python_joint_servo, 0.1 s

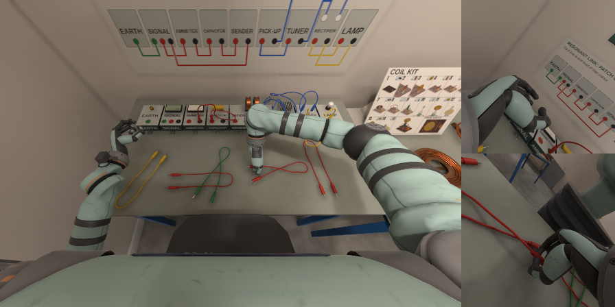R joints 64 33 -73 86 139 -116 -76, 361 -97 23, 1 -1 -100, -100 2 -1, 0, tips 15 30 89, 16 47 90, 6 37 54. L joints -15 24 4 131 15 -23 112, 434 291 199, 76 -65 0, -65 -76 0, 11, tips 15 -23 90, 14 -57 91, 5 -37 62. Torso joints 285. Base. Head 0 55. Camera 106 1 576, 50 0 -87, 0 -100 0
right.servo_j([1.111, 0.582, -1.274, 1.505, 2.423, -2.029, -1.331])
right.gripper.move(0.000)
right.move_thumb(0.015, 0.030, 0.089)
right.move_index(0.016, 0.047, 0.090)
right.move_middle(0.006, 0.037, 0.054)
left.servo_j([-0.258, 0.419, 0.070, 2.281, 0.266, -0.408, 1.953])
left.gripper.move(0.011)
left.move_thumb(0.015, -0.023, 0.090)
left.move_index(0.014, -0.057, 0.091)
left.move_middle(0.005, -0.037, 0.062)
torso.move(0.285)
base.move(0.000, 0.000, 0.000)
head.move(0.001, 0.962)

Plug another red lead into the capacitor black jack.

right.servo_j([1.183, 0.605, -1.288, 1.574, 2.465, -2.058, -1.281])
right.move_thumb(0.018, 0.048, 0.078)
right.move_index(0.020, 0.029, 0.078)
right.move_middle(0.006, 0.038, 0.053)
left.gripper.move(0.012)
left.move_thumb(0.014, -0.023, 0.090)
head.move(0.000, 0.960)
